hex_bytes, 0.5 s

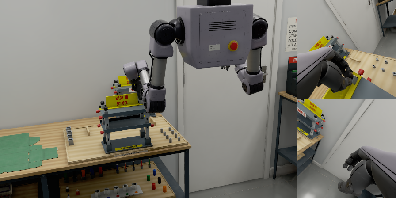R 455 488 2085, 0 100 0, -26 0 97, 38, tips 15 20 124, 23 73 125, 5 73 126, -11 40 66, -27 38 59. L -69 614 1946, 3 100 3, -24 4 -97, 15, tips 13 -33 124, 22 -64 125, 5 -63 125, -12 -42 56, -28 -40 51. Base. Camera 1738, -1 31 95, 100 4 0

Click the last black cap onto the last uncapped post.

80080080080080080099580080080080080080080080080080080080080080080080080278F800800800C1A7F48B482680F77D81180077D8137FF8078147FF80780D800800800
